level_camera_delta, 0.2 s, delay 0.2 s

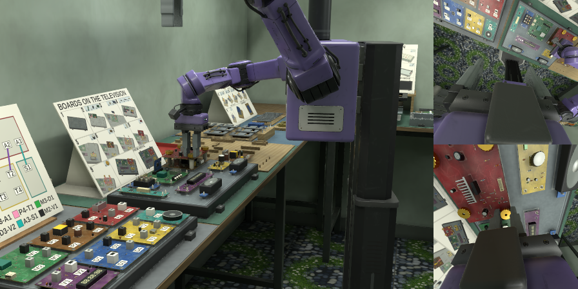R -76 380 1656, 0 100 0, 93 0 -37, 21. L -106 -12 1341, 0 100 0, 13 0 99, 94. Base. Camera 1275, 0 21 98, 100 -1 0

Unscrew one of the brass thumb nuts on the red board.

R500500500500500500512 L500500500
